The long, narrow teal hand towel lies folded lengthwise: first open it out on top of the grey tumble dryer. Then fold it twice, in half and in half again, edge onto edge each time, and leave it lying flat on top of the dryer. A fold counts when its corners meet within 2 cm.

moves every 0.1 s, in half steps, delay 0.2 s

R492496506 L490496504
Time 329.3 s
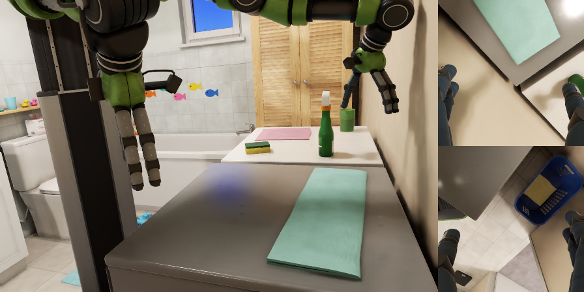C515 R465533362500600500543500409126t500425646i512574647m488574647e411450401 L595533456500600500457500590126t500575645i512426647m488426647e525455473

hold
R496500504496504500500
R500508500492512500500
R506518496484522500500 Le498502500
R512526494478532502500e496540518
R516532492474544502500
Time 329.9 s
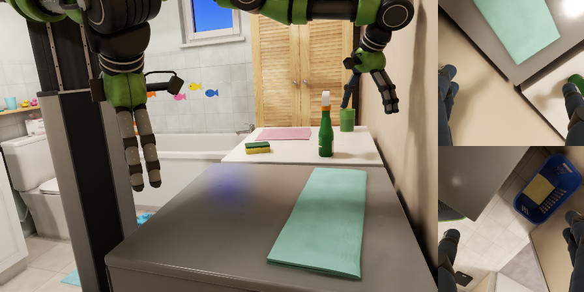C515 R466533361500600498540498408126t500425646i512574647m488574647e411451401 L595533456500600500457500590126t500575645i512426647m488426647e525454473

R520536492470554500500
R522538496468566498500
R524538504468576494500 L490494504
R524538516472584492500
R522538526476590488500
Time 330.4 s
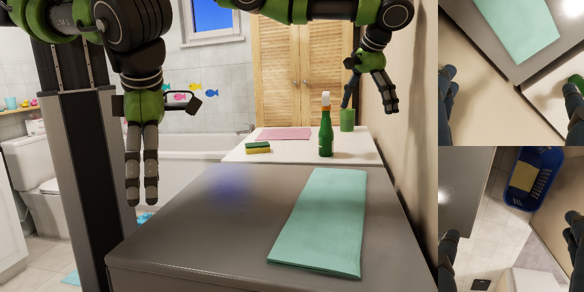C515 R472541358494598479503479402126t500425646i512574647m488574647e409465407 L595533456500600500457500590126t500575645i512426647m488426647e525454473

R522534538484594486500
R521532552490598482500
R521526564498598478500
R521522572506594476500
R521516578512588472500
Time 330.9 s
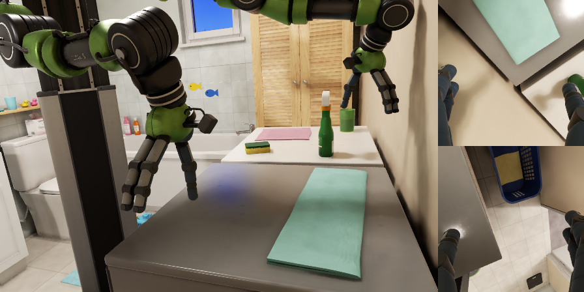C515 R476548364486595473449470419126t500425646i512574647m488574647e405479415 L595533456500600500457500590126t500575645i512426647m488426647e525454473

R521510580518582472500
R521506580520574472500
R519500574522564474500
R517496564522552478500
R513494552520540482500
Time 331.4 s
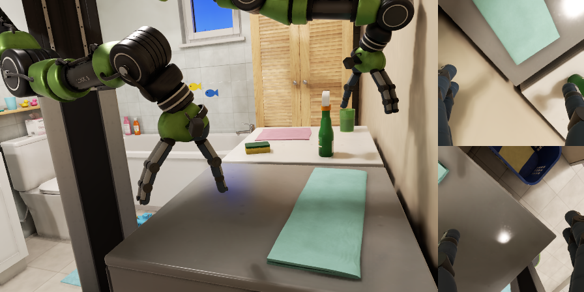C515 R481551379492599488409488459126t500425646i512574647m488574647e397494425 L595533456500600500457500590126t500575645i512426647m488426647e525454473

R508494540514528486500
R504496526510518490500
hold
R498498506502504498500
hold
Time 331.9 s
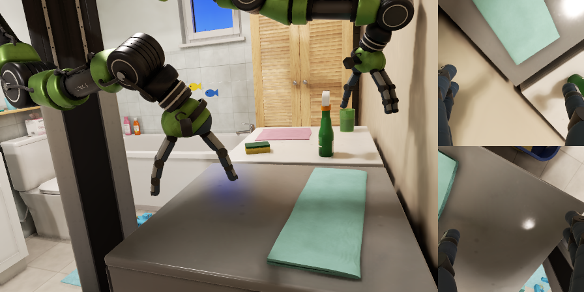C515 R484550388502600500402502482126t500425646i512574647m488574647e392500431 L595533456500600500457500590126t500575645i512426647m488426647e525454473

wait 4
R494496500
hold
hold
hold
Rt500502500i500498500m500498500 L496502492498492488500
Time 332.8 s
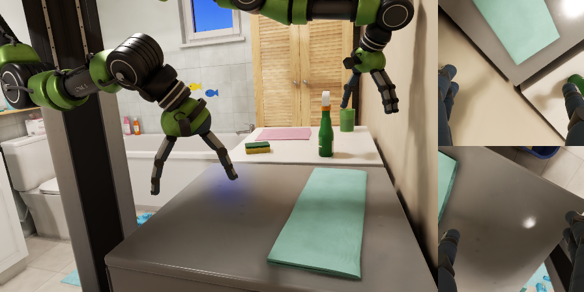C515 R484550388502600500402502482126t500425646i512574647m488574647e391500431 L595533456500600500457500590126t500575645i512426647m488426647e525454473

Rt500511500i500489500m500489500 L500510482496484478500
Rt500512500i500488500m500488500 L504520468490470466500
Rt500511499i500489499m500489499 L512526456486456458500
Rt500510499i500490499m500490499 L515528446480442456500
Rt500511500i500489500m500489500 L515528440476432462500
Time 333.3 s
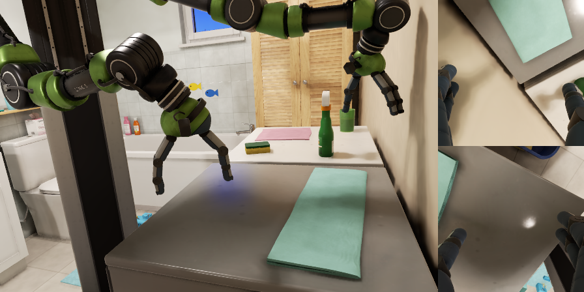C515 R484550388502600500402502482110t500436646i512563647m488563647e391501431 L596535453511599498449508586126t500575645i512426647m488426647e521465474

R498498502t500512500i500488500m500488500 L509524440474426470500
R498498502t500513500i500487500m500487500 L503522442474420476500
Rt500512500i500488500m500488500 L497526448474418480500m500487496
Rt500501500i500499500m500499500 L494528452474416482500i500493498m500483495
R504502500t500508500i500494500m500494500 L486530456474416486500i500488496m500480493
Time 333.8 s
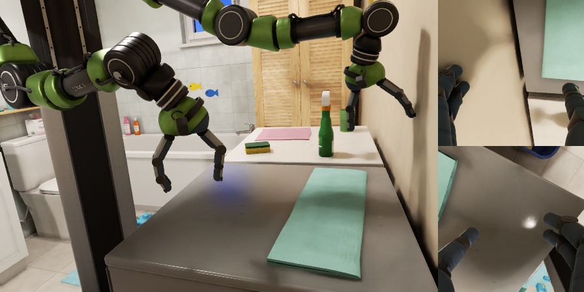C515 R483549388502600500402502482076t500452645i512546646m488546646e392500431 L598540441536593494421534552122t500575645i512434649m488439650e515475473

Rt500503500i500497500m500497500 L474530460472416492500i500485495m500480492
Rt500505500i500495500m500495500 L464528466472418498500i500482494m500480492
Rt500506500i500495500m500495500 L448526469472418502500i500481493m500484493
R498498504t500516498i500488499m500488499 L432522471474418508500i500483493m500494497
Rt500504500i500497500m500497500 L414518471474418514500i500491495m500506502
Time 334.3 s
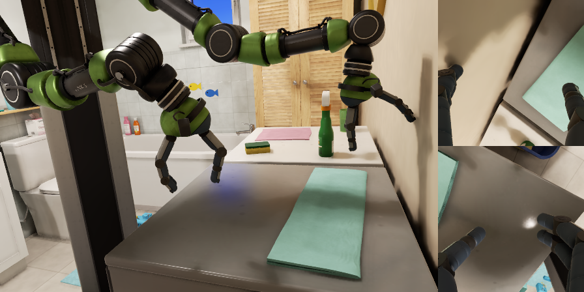C515 R484550388502600501402502482063t500459646i512540647m488540647e392500431 L593545433546589501411546497126t500575645i512430648m488419644e507485474

Rt500496500i500502500m500502500 L398518469474418520500i500503501m500510504
R494496502t500492501 L390520469474420526500i500508503
L380522467474422532500
L374518467474424536500i500505502m500502501
L368512467474428540500
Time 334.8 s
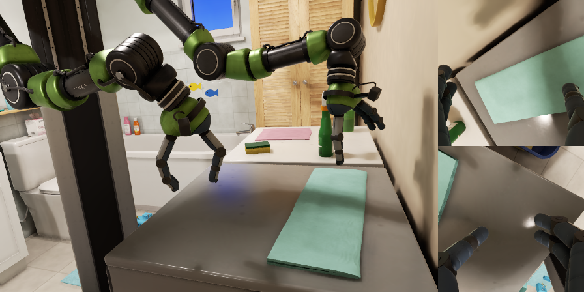C515 R483550388502600500402502482058t500462646i512537646m488537646e391501431 L576550427533594508424531443126t500575645i512423645m488424646e497496477

L364504467476432544500
L382500473480446540500
L420498483
L458498492494484514500
hold
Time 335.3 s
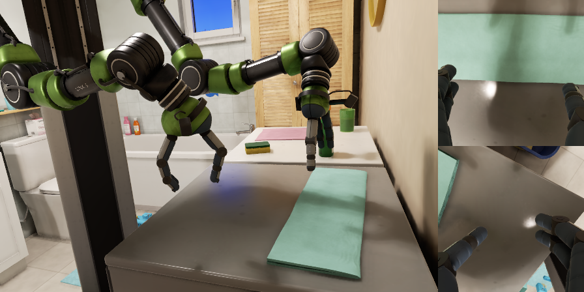C515 R484550389502600500402502482059t500461646i512538646m488538646e392500431 L551552421504600501453503412126t500575645i512426646m488426646e485506482

hold
hold
hold
hold
hold
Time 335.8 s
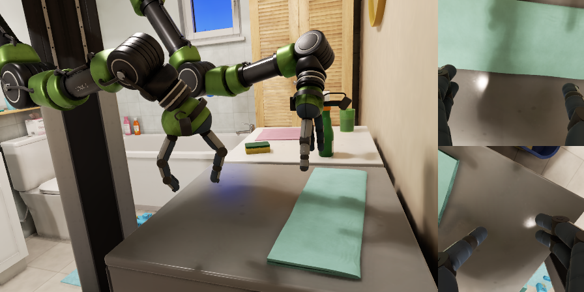C515 R484550388502600500402502482059t500461646i512538646m488538646e392500431 L548552420500600500457500410126t500575645i512426646m488426646e483507483

L496496502
L496496502
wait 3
R496508502e502506498 L496506500e502506498
R496524502e502522498 L496522500e502522498
R496544502e502540498 L496542500e502540498
R498556500e502552498 L498556502e502552498
R498560500e502556498 L498560502e504556498
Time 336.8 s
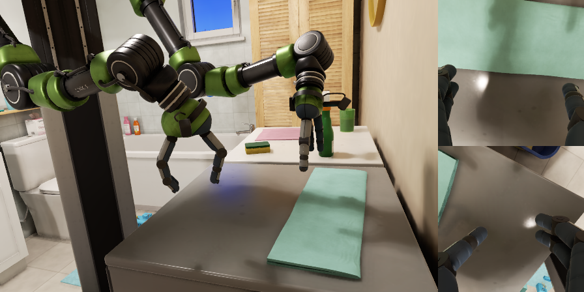C515 R484551389502600500402502482059t500461646i512538646m488538646e392501431 L548553420500600500457500410126t500575645i512426646m488426646e482508483

R498552500e502554498 L498552502e504554498
R496534500e502538498 L498534502e504538498
R496516502
L496502500
hold
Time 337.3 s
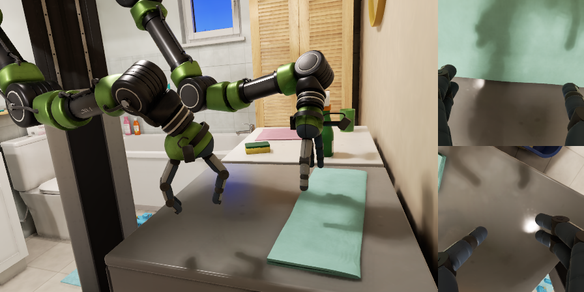C515 R484562388502600500402502482059t500461646i512538646m488538646e392512431 L548564420500600500457500410126t500575645i512426646m488426646e482519483

L496498500
hold
hold
L500520500
L502542500500500502500
L504562500
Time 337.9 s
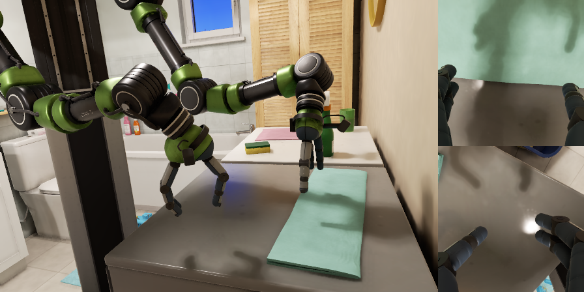C515 R484562389502600500402502482059t500461646i512538646m488538646e392513431 L548565420500600500457500410126t500575645i512426646m488426646e482520483

L504566498
L502558498
L500546500
L498534500
L498524502
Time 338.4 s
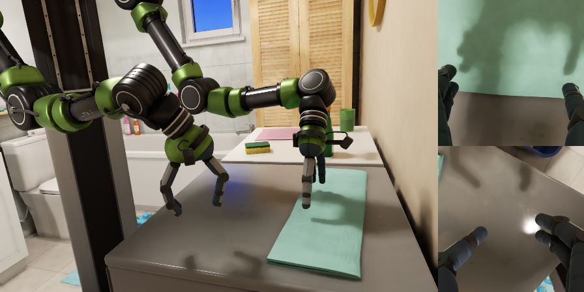C515 R484562389502600500402502482059t500461646i512538646m488538646e392513431 L549575420499600500457500410126t500575645i512426646m488426646e483519482

L496514502
L496508502
hold
hold
hold
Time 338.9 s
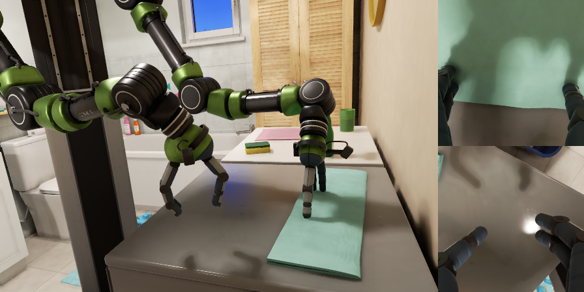C515 R484562389502600500402502482059t500461646i512538646m488538646e392513431 L549579420500600500457500410126t500575645i512426646m488426646e484519482

L484504508500502500500i500501501m500501501
L468502514
L448502523500504500500
L436502529500504502500
L428502535500506502500
L424502535500506502500
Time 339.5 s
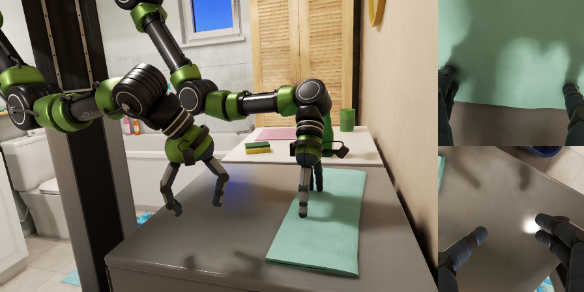C515 R484562388502600500402502482059t500461646i512538646m488538646e392513431 L546579421500600500456500410126t500575645i512426647m488426647e481521484

L424502535500506502500
L424502535500506502500
L424502535500506502500t500499500
R498498500 L424502535500506502500
L424502535500506500500i500501500
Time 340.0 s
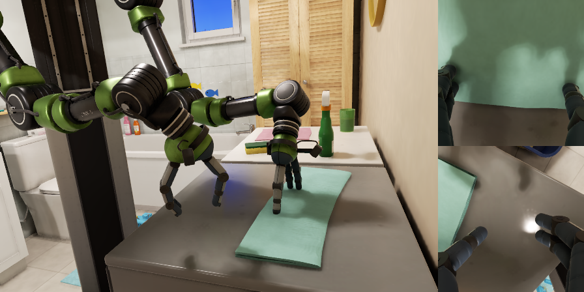C515 R484562389502600500402502482059t500461646i512538646m488538646e392513431 L533579427500600500453500412126t500575645i512426647m488426647e469527491

L424502535500506500500
L424502535500506502500t500500501m500502500
L428502533500506502500
L446502525
hold
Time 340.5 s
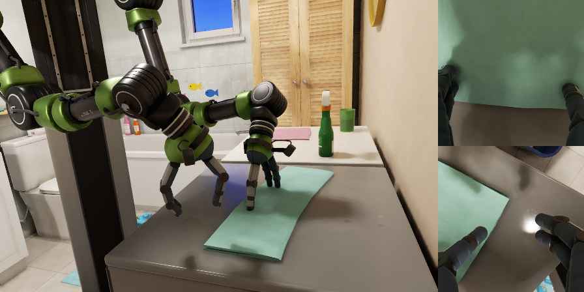C515 R484562388502600500402502482059t500461646i512538646m488538646e392513431 L520579433500600500449500414126t500575645i512426647m488426647e457531498

L484502508t500499500
hold
hold
Lt500499500
L494498502t500495500i500505500m500506500
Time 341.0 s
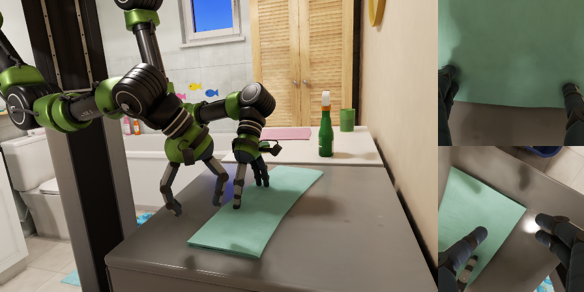C515 R484562388502600500402502482059t500461646i512538646m488538646e392512431 L513579436500600500447499415126t500575646i512426647m488426646e452532501

L494476502t500488500i500512500m500513500
L498452508500498500500t500488500i500512500m500513500
L514444532500486500500t500488500i500512500m500513500
L533450562500474500500t500489500i500511500m500512500
L549462588500460500500t500488500i500512500m500513500
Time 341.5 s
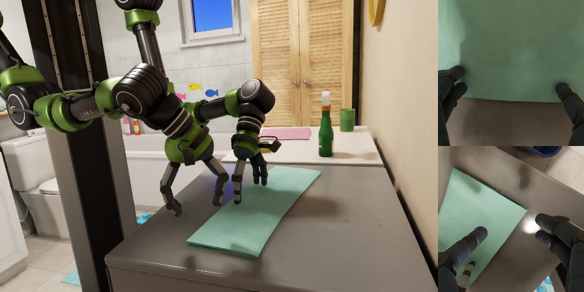C515 R484562388502600500402502482059t500461646i512538646m488538646e392513431 L513575437500600500448499415109t500564646i512438647m488439646e452532501

L557470601498454500500t500488500i500512500m500513500
L559474607498452500500t500489500i500511500m500513500
L559476609500452500500t500488500i500512500m500511500
L559476609500452500500t500490500i500505500m500505500
L561476609500452500500t500495500i500505500m500504500
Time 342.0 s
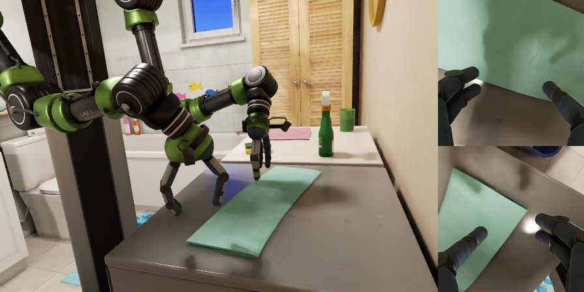C515 R484562389502600500402502482059t500461646i512538646m488538646e392513431 L523569453499600498472498404075t500548646i512454647m488457646e451532504

L561476609500450500500t500496500i500504500m500504500
L561476609500450500500t500487498i500512499m500512499
L561476609500450500500t500497500i500502500m500502500
L557478603500454500500t500502500m500498500
L543482578502466498500
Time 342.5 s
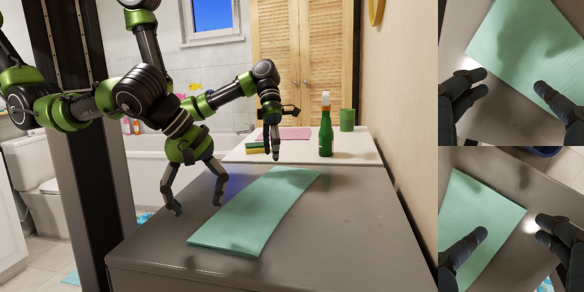C515 R484562388502600500402502482059t500461646i512538646m488538646e392513431 L536564474499600497505497400052t500534645i512465646m488467646e453532507

hold
hold
hold
L498498502500500500500
hold
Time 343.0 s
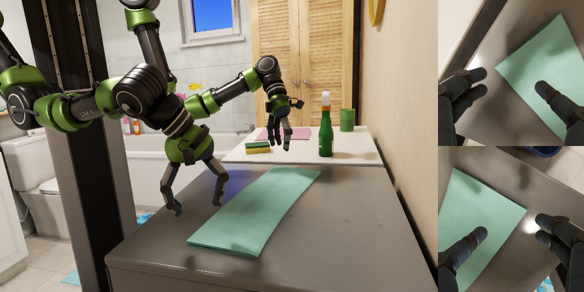C515 R484562389502600500402502482059t500461646i512538646m488538646e392513431 L543562486500600498523498403060t500539645i512462647m488463646e456531508

hold
R498522504498490500500 L494522500
R498546506498480500500 L490546498
R498566506498474500500 L486568498500502500500
R500570506500474498500 L486574498
